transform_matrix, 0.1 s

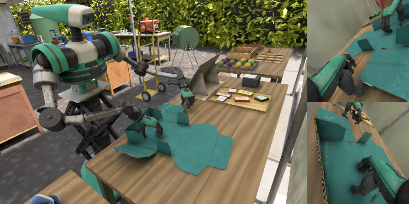R 492 -41 17, 1 -1 -100, 72 70 0, 53, tips 12 10 124, 21 77 125, 4 79 125, -13 84 122, -27 86 109. L 569 266 28, 11 -26 -96, -68 68 -27, 30, tips 17 -16 107, 16 -78 108, 6 -44 74, -10 -40 66, -22 -39 60. Base. Camera 944 -679 618, -49 74 -46, 86 51 -9
right matrix: -0.696 0.718 0.008 0.492 0.718 0.696 -0.006 -0.041 -0.010 0.002 -1.000 0.017; gripper: 0.053; thumb: 0.012 0.010 0.124; index: 0.021 0.077 0.125; middle: 0.004 0.079 0.125; ring: -0.013 0.084 0.122; little: -0.027 0.086 0.109
left matrix: -0.720 -0.685 0.111 0.569 -0.686 0.679 -0.264 0.266 0.105 -0.266 -0.958 0.028; gripper: 0.030; thumb: 0.017 -0.016 0.107; index: 0.016 -0.078 0.108; middle: 0.006 -0.044 0.074; ring: -0.010 -0.040 0.066; little: -0.022 -0.039 0.060
base: 0.000 0.000 0.000

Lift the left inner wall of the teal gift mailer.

right matrix: -0.693 0.721 0.002 0.491 0.721 0.693 -0.009 -0.043 -0.008 -0.005 -1.000 0.005; gripper: 0.056; thumb: 0.016 0.012 0.125; index: 0.021 0.082 0.125; middle: 0.004 0.082 0.126
left matrix: -0.716 -0.690 0.108 0.567 -0.677 0.649 -0.347 0.254 0.169 -0.322 -0.932 0.046; gripper: 0.028; thumb: 0.020 -0.017 0.106; index: 0.016 -0.078 0.109; middle: 0.006 -0.044 0.075; little: -0.021 -0.039 0.060
